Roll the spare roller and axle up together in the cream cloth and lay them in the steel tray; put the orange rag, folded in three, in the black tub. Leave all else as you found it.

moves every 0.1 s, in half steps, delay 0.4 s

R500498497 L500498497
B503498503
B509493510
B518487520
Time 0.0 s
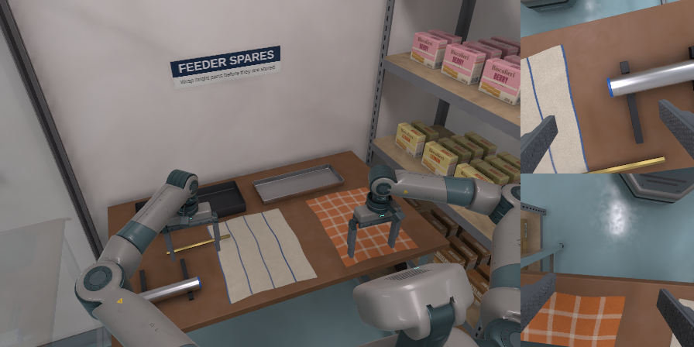C534 R576726465500600500404500473128e658668443 L439721462500600500404500473128e409666383

B527481529
B536476537
B542472544
B547469550
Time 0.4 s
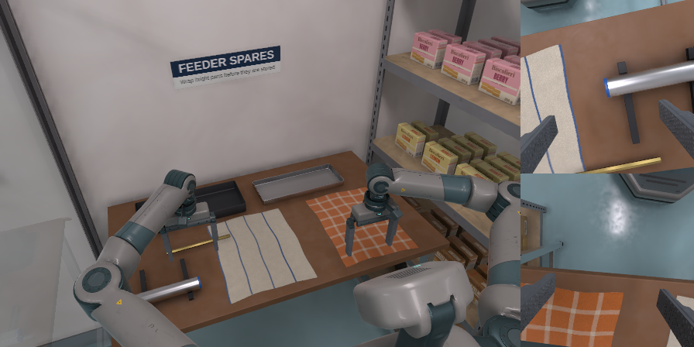C534 R574725468500600500404500471128e657668447 L437720462500600500404500471128e409666383

B550468553
B551467555
B550467554
B548468552
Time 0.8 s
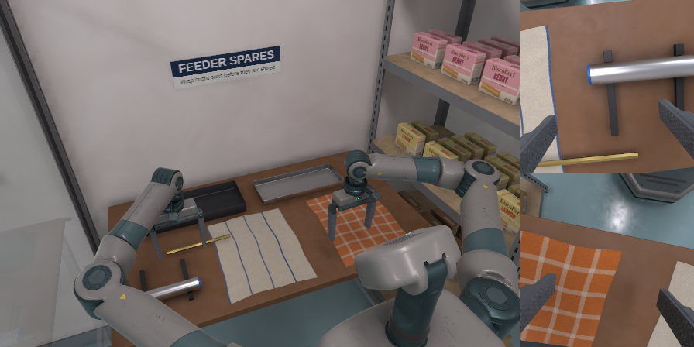C534 R561726489500600500408500460128e647668474 L426721466500600500408500460128e408666384

B545470548
B539474542
B532479534
B524484526
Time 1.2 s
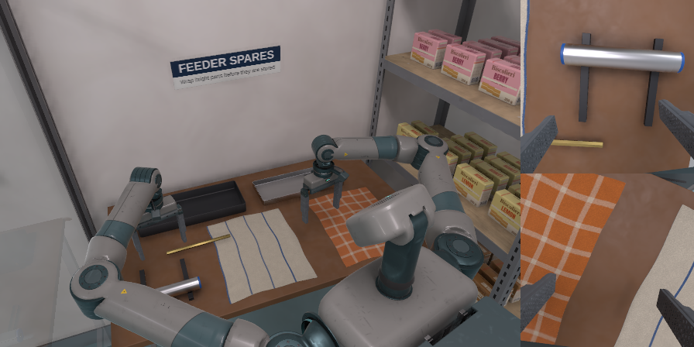C534 R540726513500600500416500445128e627668513 L411721468500600500416500445128e406666384

B515489517
hold
hold
hold
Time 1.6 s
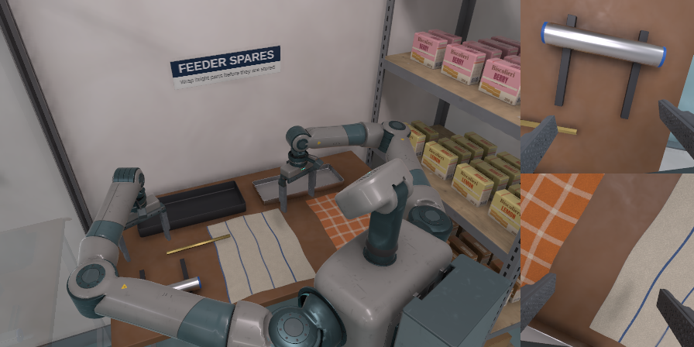C534 R522726529500600499423500436128e607668541 L399721469500600500423500436128e405666384

hold
hold
hold
hold
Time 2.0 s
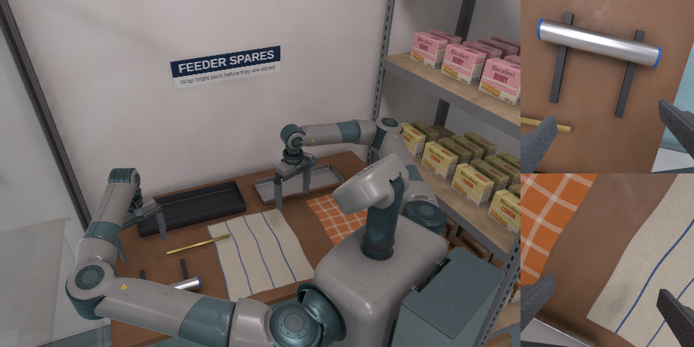C534 R519726530500600500425500434128e602668546 L398720468500600500425500434128e404666383

hold
hold
R501498499
hold
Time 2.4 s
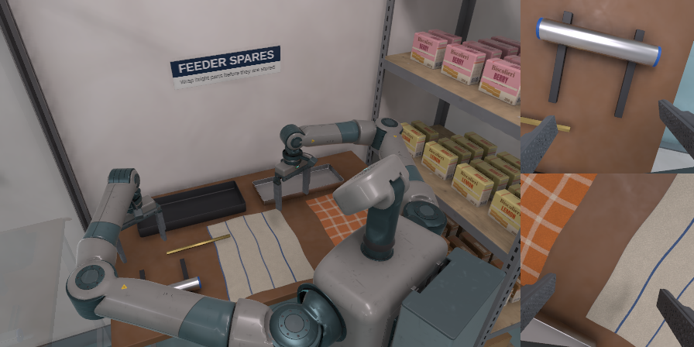C534 R519726530500600500425500434128e602668546 L397721468500600500425500434128e404666384

hold
R480502492500514500460 L506502494500514500460
R457506487500528500460 L510506487500528500460
R437510481500538500460 L512510484500538500460
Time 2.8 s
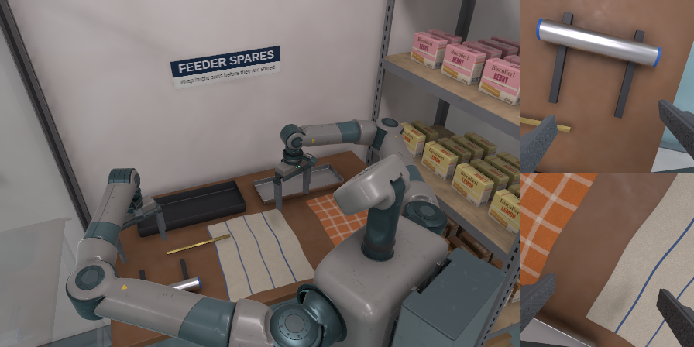C534 R519726530500600500425500434128e602668546 L397721468500600500425500434128e404666384

R432512478500542500460 L511512483500542500478
R430512477501544501460 L512512484500544500500
R430512480501544501485 L515512484500544500500
R430512480501544501500 L515512484500544500500
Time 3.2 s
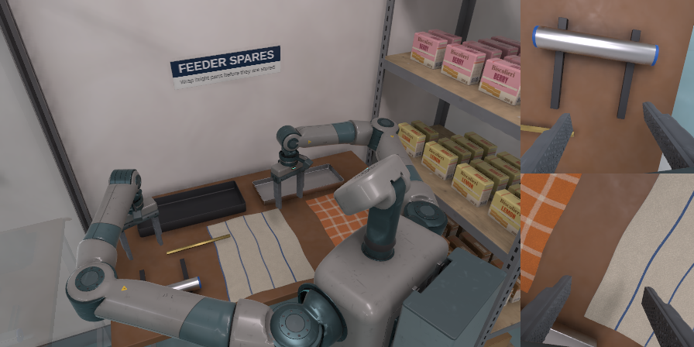C534 R514727529500600500418500443088e598668546 L398722467500600500418500443088e404666383

R430512480500544500500 L515512484500544500500
R430512480500544500500 L514512483500544500500
R430512480501544501500e430500483 L515512484500544500500e497506489
R432512478501544501500e432498481 L515510484500544500500e498504490
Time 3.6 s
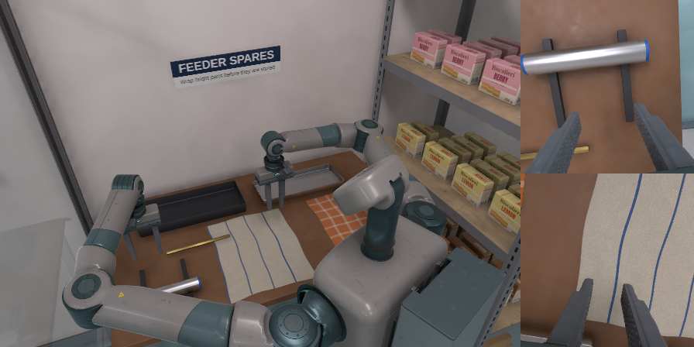C534 R501729526500600500405500467036e585669546 L400724464500600500406500467068e403668380

R433510480500544503500 L515510484500544500500e498504490
R433510480500544503500 L515510484500544500500
R430512480501544501500 L515512484500544500500
R430512480501542501500 L515512484500544500500
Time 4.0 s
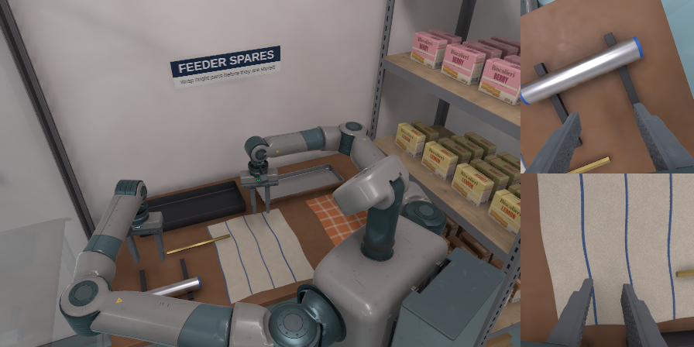C534 R488732522501600500400501495036e572669543 L402727461500600500400500495068e403670377

R430512480501542501500 L514512483500544500500
R432512481501544501500 L512510484500544500500
R432512481501544501500 L515510484500544500500
R432512481500544503500 L517512486500544500500
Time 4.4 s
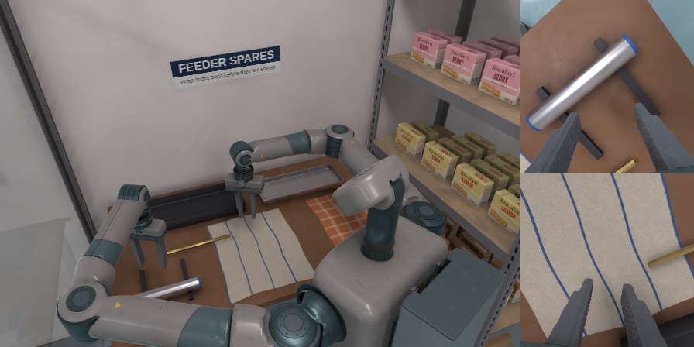C534 R475734518501600500403501523036e560669539 L405729459500600500403500523068e402671374

R432510481500544503500 L517512486500544500500
R432510481501544501500 L514510486500544500500
R433512480501544501500 L514510486500544500500e500504494
R432512478501544501500 L514510486500544500500e498502490
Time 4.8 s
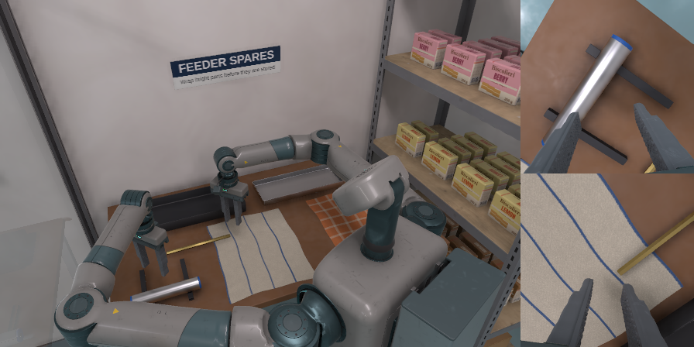C534 R462737515501600500413501549036e547670533 L407732456500600500413500549068e402673371

R433512480500544503500 L517512486500544500500
R432510481500544503500 L517510486500544500500
R435514481501542501500 L517514483500544500500
R435512481501540501500 L514510486500542500500
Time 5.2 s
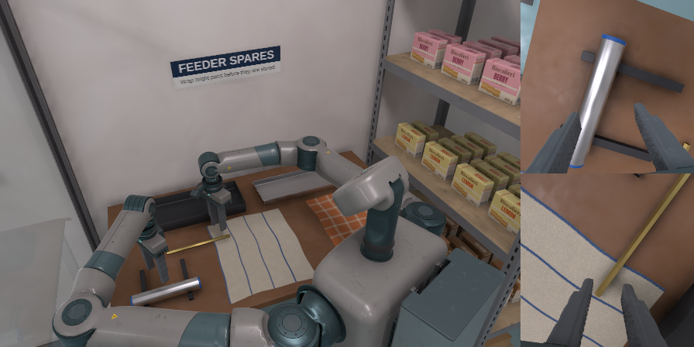C534 R451739512501600500427501569036e535672526 L409734454500600500428500569068e401674369

R442508483501538501500 L513508487500536500500
R463504489501526501500 L510504493500524500500
hold
R500500500 L506498500
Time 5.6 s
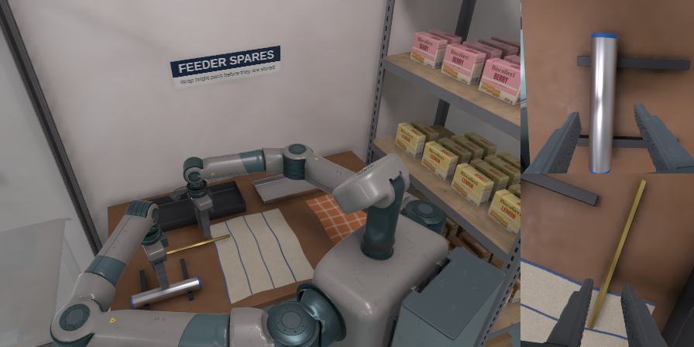C534 R436742508501600499452501588036e523673516 L411737450500600500453500588068e401675366

hold
hold
L501498499
hold
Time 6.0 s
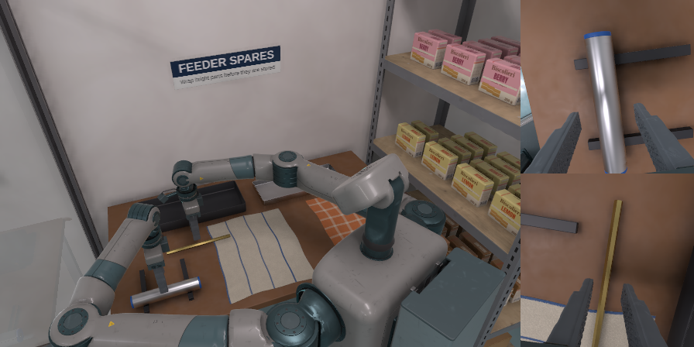C534 R430743506501600500465500594036e515674507 L412738449500600500465500594068e401676365

R504496499
R507494498 L504496499
hold
hold
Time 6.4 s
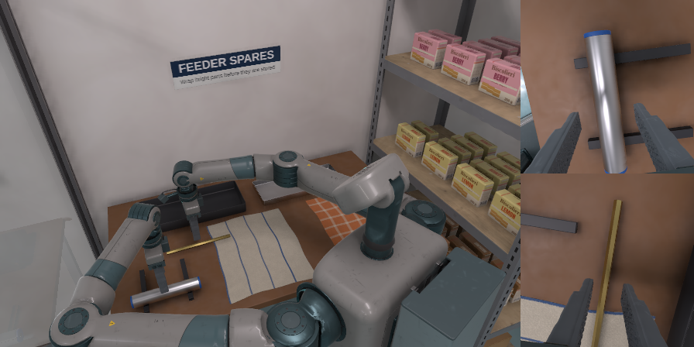C534 R429743506500600500465500594036e515674507 L412738449500600500465500594068e401676365

hold
R508514500 L509522503500502500500
R511532500 L514546505500504500500
R513548501500502500500 L514564505
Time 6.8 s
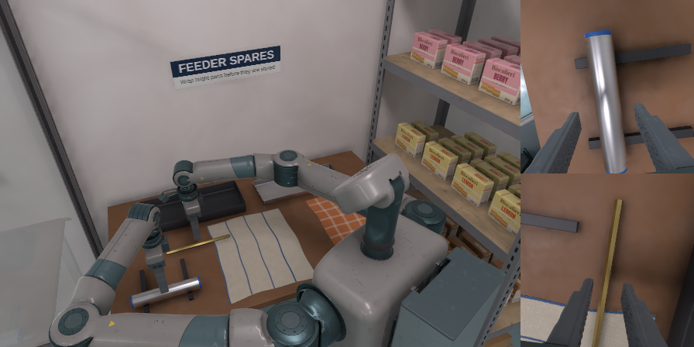C534 R430743506500600500465500594036e516674507 L413738449500600500465500594068e401676365

R511554503 L509566503
R509550503 L504562499
R506540500 L504554499e502522507
R504522499 L503534500
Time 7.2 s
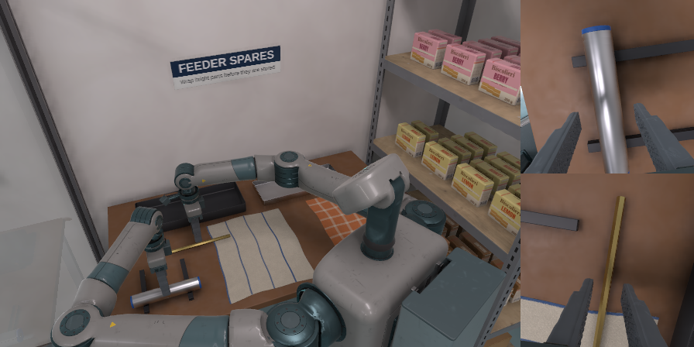C534 R431746506500600500465500594036e516675508 L414743450500600500467500594068e401678365

hold
L503502500
R503498500
hold
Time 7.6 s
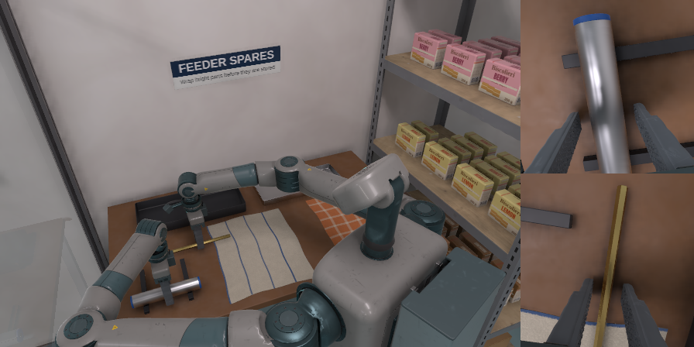C534 R432755507500600500466500594036e517680509 L414754450500600500467500594068e401684365

hold
hold
hold
hold
L504496501
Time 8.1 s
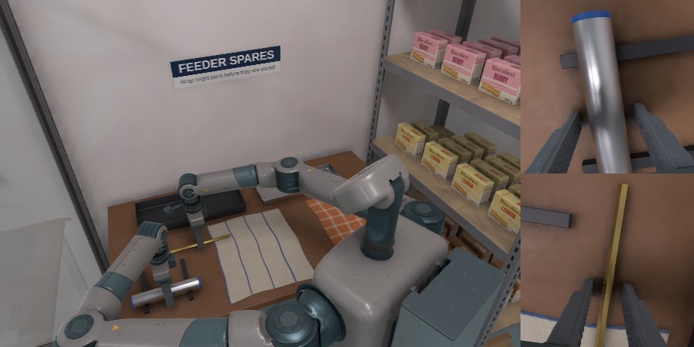C534 R432756507500600500466500594036e517681509 L414756450500600500467500594068e401684366

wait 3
R504498499500500500464 L503498500500500500460
L503498500500500500460
L503498500500500500460
L503498500500500500490
R503498500 L503498500500500500490
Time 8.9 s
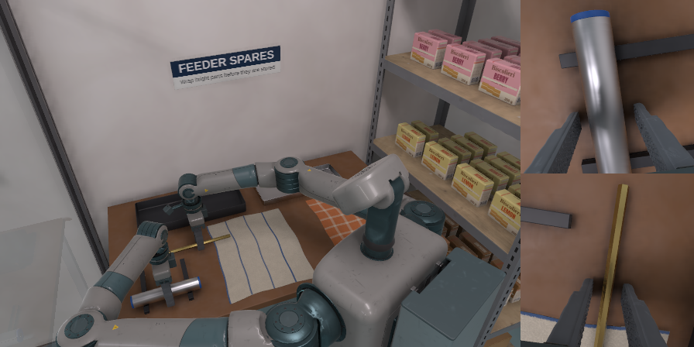C534 R432756507500600500466500594036e517681509 L414755450500600500467500594068e401684366

L503498500500500500490
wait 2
R503496500 L503496500
R503484500 L503488500
R503468500 L503476500
R506446500 L503460500
R513432501 L504450501
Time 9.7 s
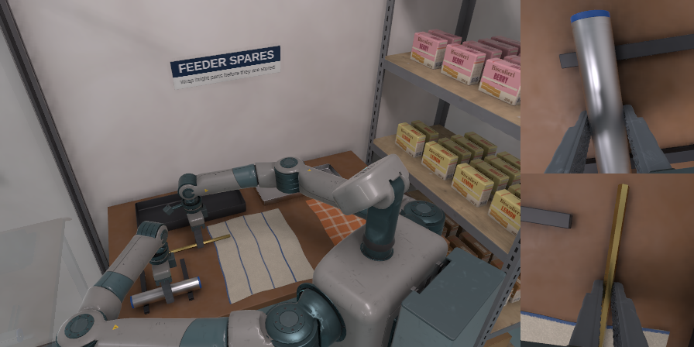C534 R432756507500600500466500594012e517681509 L414755450500600500467500594040e401684366

R544438512 L507440513
R578458523 L512440531
R608482535499502501500 L521456556
R621496539 L527476579
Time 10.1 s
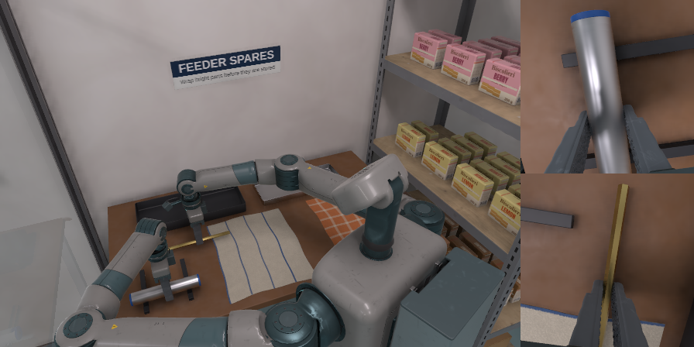C534 R432750507500600500466500594012e517679509 L414752450501600500467500594040e401683366

R625504540499502499500 L531492591499502501500
R625504540499502499500 L531496594e517496600
R626506539 L531498591e523496597
R622508538499502499500 L531498591e527498596
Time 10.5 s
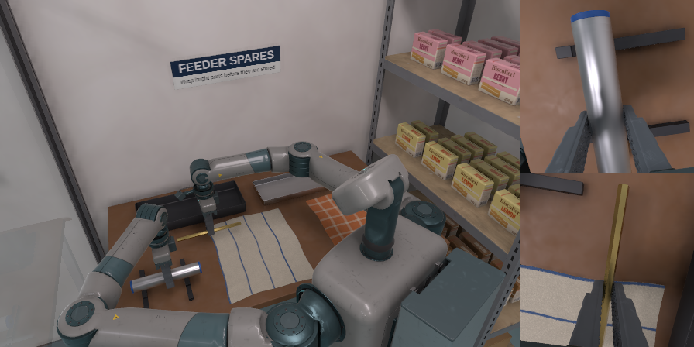C534 R445744511499600501466499594012e528674520 L416743457501600500467500594040e402679371

R599526530 L533496593e531500597
R571544522 L531496591e534500591
R540554511 L527496579
R517546503 L519498561
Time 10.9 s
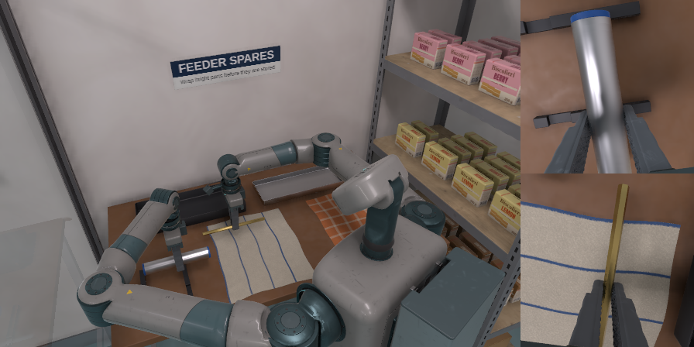C534 R467745519499600501467499594012e549674535 L422743474501600499468501595040e405678389

R504528499 L512496537
hold
hold
hold
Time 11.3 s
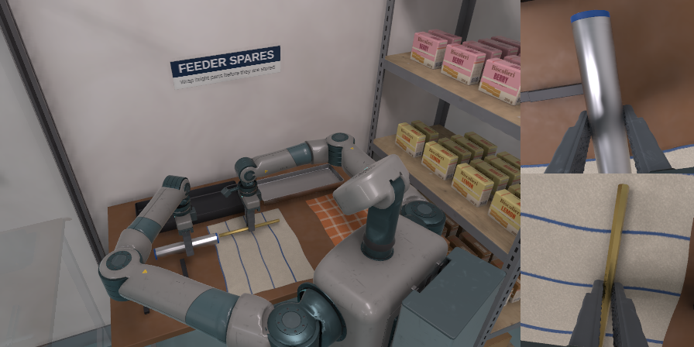C534 R479753522500600500467500595012e562678540 L427743490500600499468501595040e410678405

hold
hold
hold
L501496496
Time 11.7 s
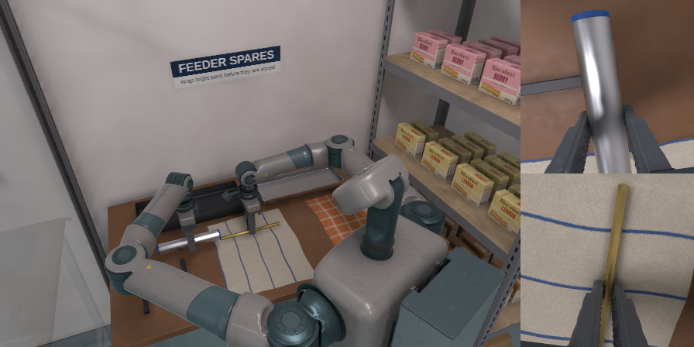C534 R479756522500600500468500595012e562680541 L428743493500600500468500595040e413678409

hold
L500496497
hold
L501496499
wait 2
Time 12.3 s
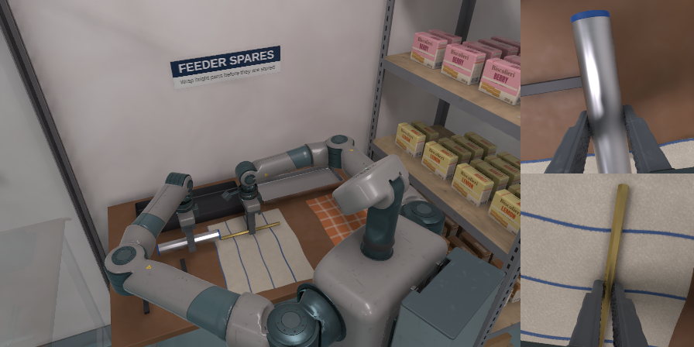C534 R479756522500600500468500595012e562680541 L428743493500600500468500595040e412678409

R500498497500502500512
hold
R501498499
hold
hold
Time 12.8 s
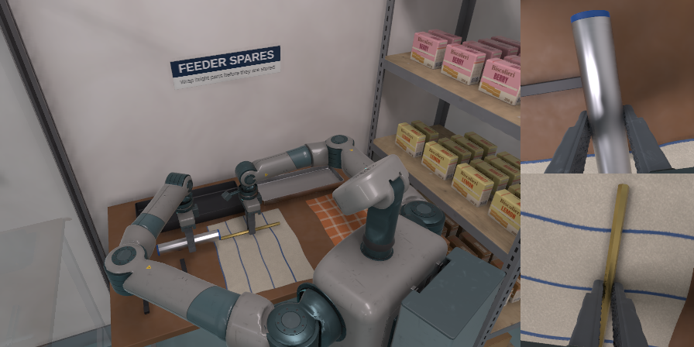C534 R479756522500600500468500595012e562680541 L428744493500600500468500595040e412678409

hold
R501488499
R501472499
R511452505
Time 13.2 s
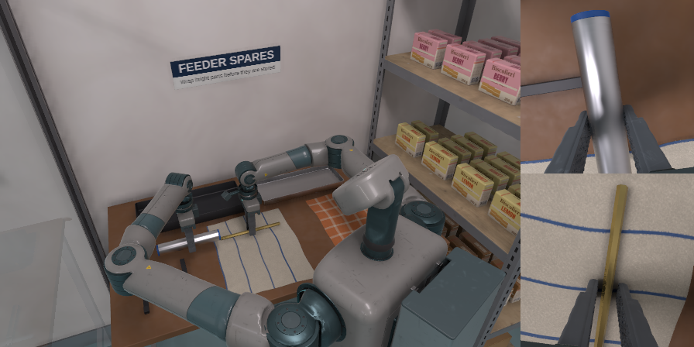C534 R479756522500600500468500595024e562680540 L428743493500600500468500595040e412678409

R529440517
R554446533 L518496504
R576464551e577478521 L548496513
R591484561 L581498526
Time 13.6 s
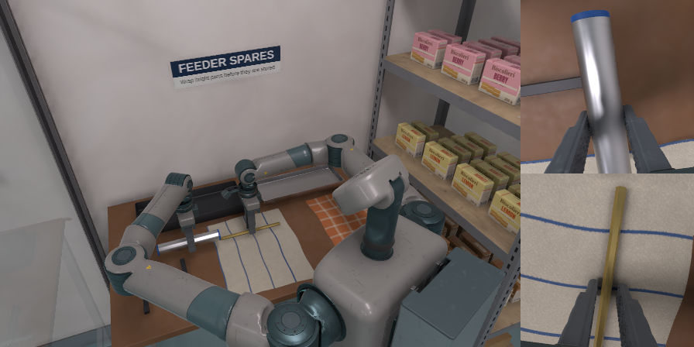C534 R479753523500600500468500595024e562679540 L428744493500600500468500595040e412678409

R597492566 L607500534
R597494566 L619500538500502500500e539500566
R597494566 L622500538
R590494559 L622500538
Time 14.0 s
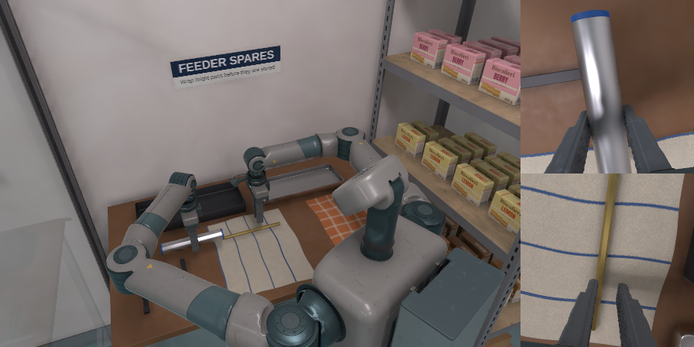C534 R489745529500600500468500595024e571674543 L432744494500600500467500595040e413678410

R577496553 L622500538
R554496536 L619502538
R529498517 L619502538
L604514531e560508564
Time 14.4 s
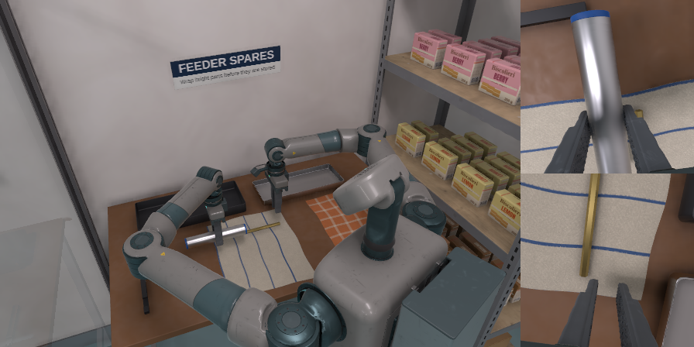C534 R506744542499600500468500595024e590674546 L453744502500600500468500595040e420678421

R500498497 L577536521
L544550512
L520550503
L506536500
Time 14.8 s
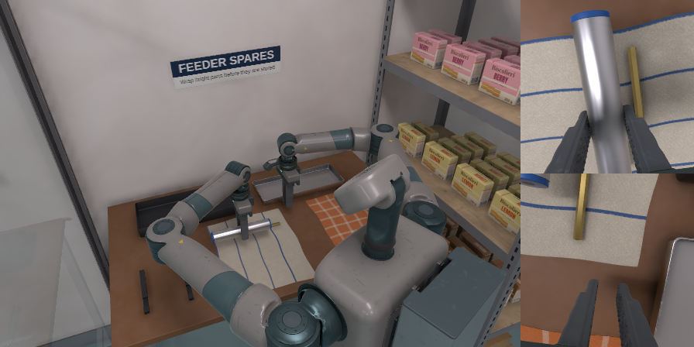C534 R515744548500600500468500595024e601674547 L475746509500600499468500595040e430680434

R500496497
hold
L501496496
hold
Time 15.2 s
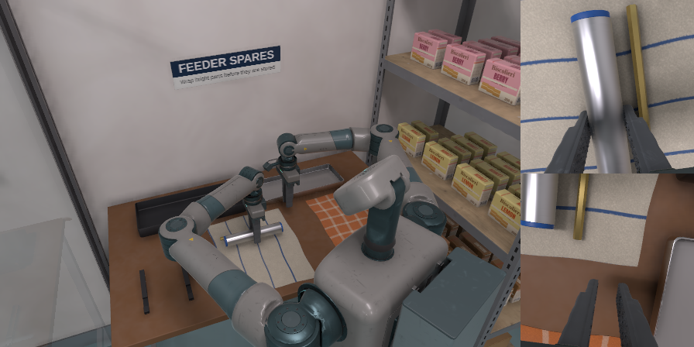C534 R515744548500600500468500595024e601674547 L483754512500600500468500595040e436684440

hold
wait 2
R499498496
hold
hold
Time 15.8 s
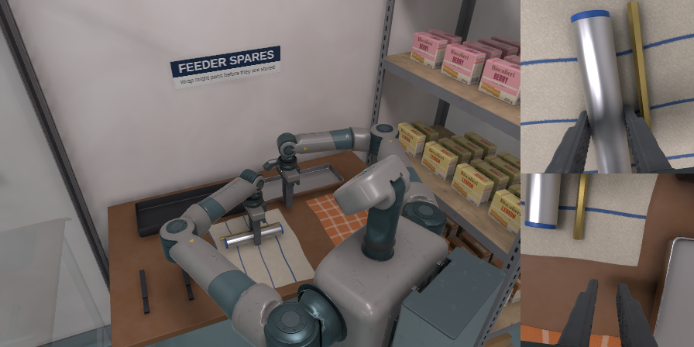C534 R515744548500600500468500595024e601674547 L483756511500600500468500595040e437686440

hold
R482498496500500500514 L500500497500500500510
R463498498
R442500497e438498498
R431502497e426494495 L500496497
R435502498e431496494 L500482497
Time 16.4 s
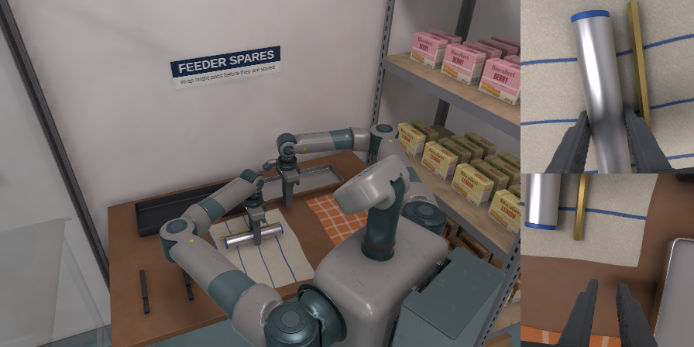C534 R515744548500600500468500595024e600674547 L483756511500600500468500595040e437686440

R448500499e442502494 L499462499
R470498499 L494432500
L483418506
R497498497 L454438522
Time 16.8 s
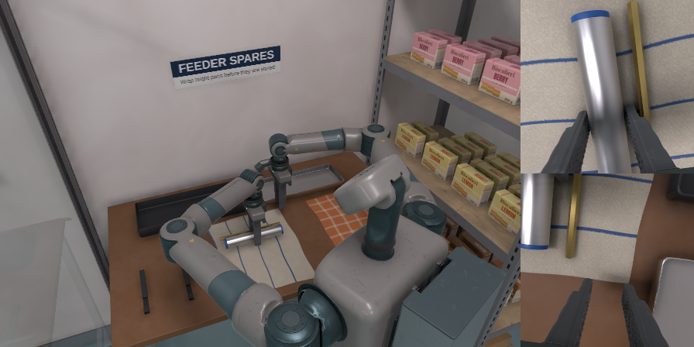C534 R506744548500600499468501595038e591674547 L483756511500600500468500595050e437686440

L424472538e503482503
L403496548e506494506
L396504553e510498507
L398506551
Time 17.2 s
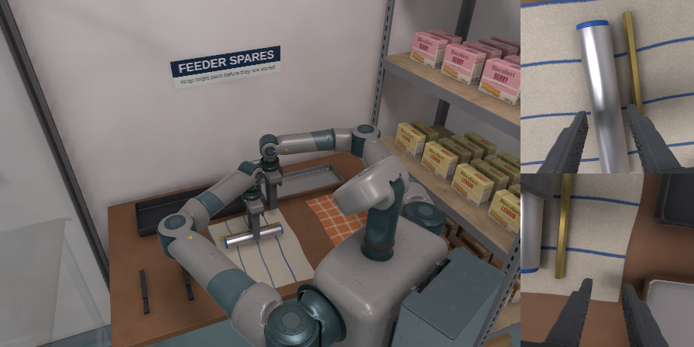C534 R499745548500600499468501595038e584674546 L482746512500600500468500595050e436680440

L400506551
L412504545
L427504535
L455502520
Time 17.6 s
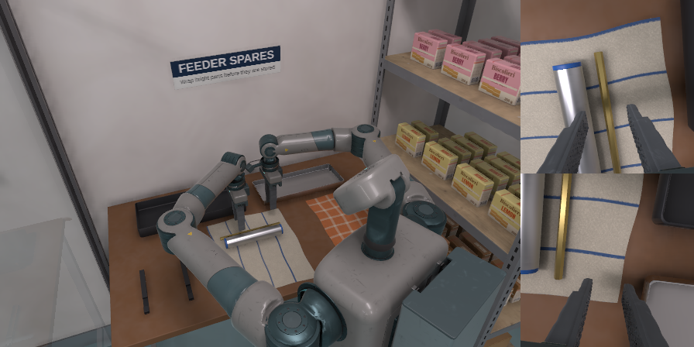C534 R499745548500600500468500595038e584673546 L467743520501600499468501595050e437678441

L479500507503500503500
hold
hold
hold
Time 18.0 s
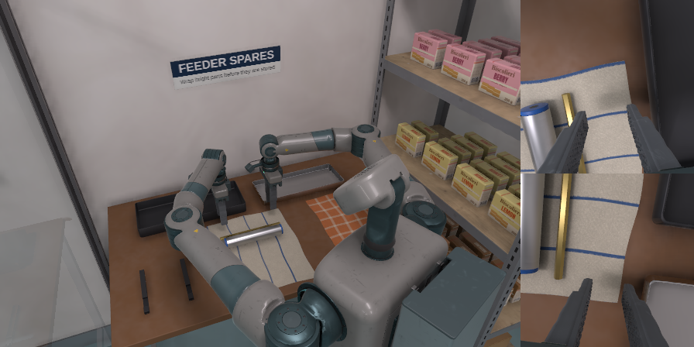C534 R499745548500600500468500595038e584673546 L450744529501600499468501595050e441678445

R501514490 L501514493500500500488
R504532484 L501532487
R504548484 L501550487
R501550490 L500552492
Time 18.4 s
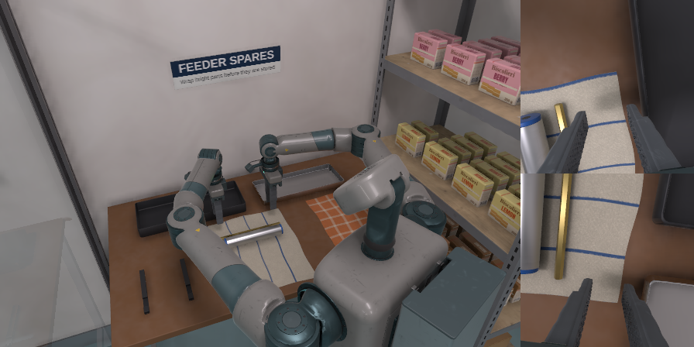C534 R499745548500600500468500595038e584673546 L448745531500600500468500595050e442678445

R501544496 L500546494
R500534497 L500532497
R500518497 L501518496
hold
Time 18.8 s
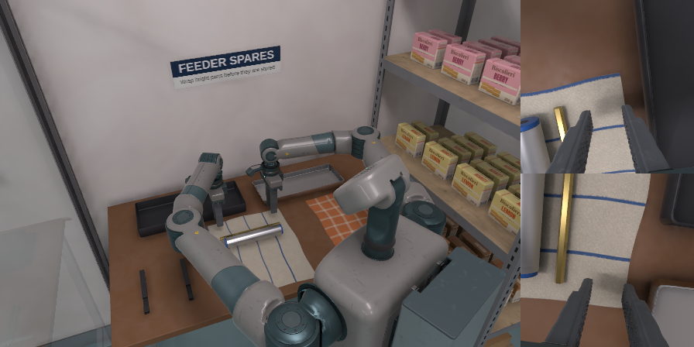C534 R499750547500600500468500595038e585676546 L448749530500600500468500595038e441681444

hold
L500506497500500500500
hold
R500504497500500500494 L500504497500500500494
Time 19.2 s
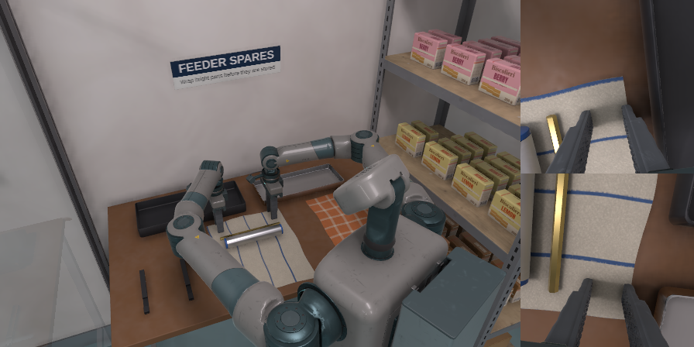C534 R499756546500600500468500595038e584679546 L448756529500600500468500595038e441685444

hold
R501502499500500500494 L500502497
L500502497500500500494
R501502499499498499494
L500502497500500500494
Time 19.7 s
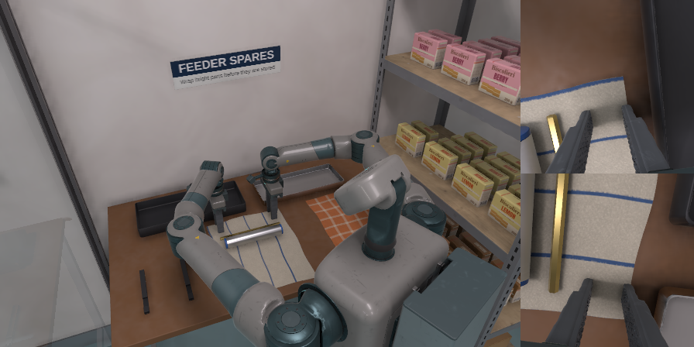C534 R499756546499600500468500595032e584679546 L448756529500600500468500595038e441686444

R500502497501500499494
L500502497500500500494
R500502497500500500494
L499502496500500500494
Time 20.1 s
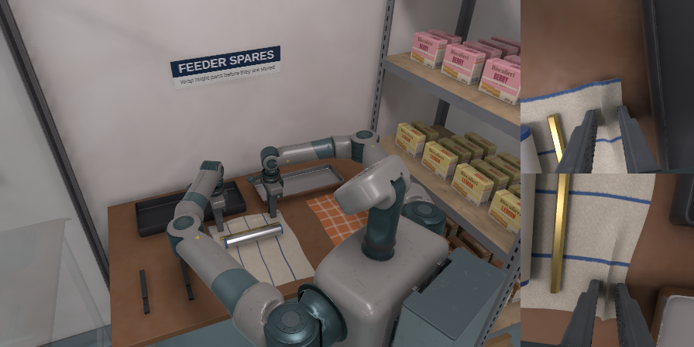C534 R499756546499600500468500595021e585679546 L448756529500600500468500595027e441686444

R501500499499500499497
R501496499 L500496497500500500497e506494506
R501490499500500500497 L500490497
R501478496 L500478494
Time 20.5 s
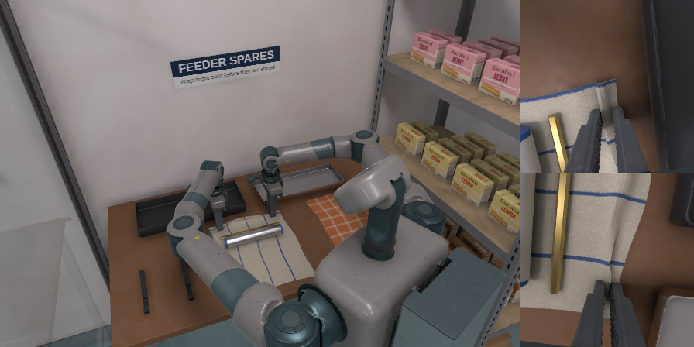C534 R499756546500600500468499595009e584679546 L448756529500600500468500595015e441686444

R503470494 L501472493
R501476493501500499504 L501476493500500500497
hold
R500496497
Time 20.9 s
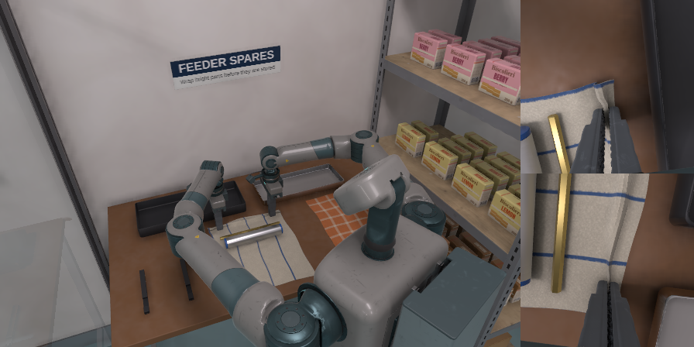C534 R499756547500600500468500595002e584679546 L448756529500600500468500595007e441684444

hold
L500496497
hold
hold
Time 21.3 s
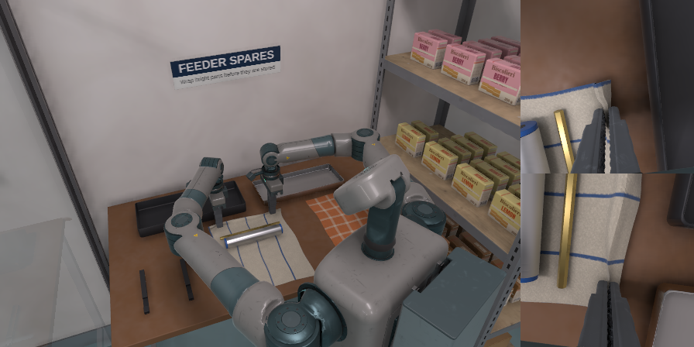C534 R500752546500600500468500595002e585677546 L448752529500600500468500595006e440683443

hold
hold
hold
hold
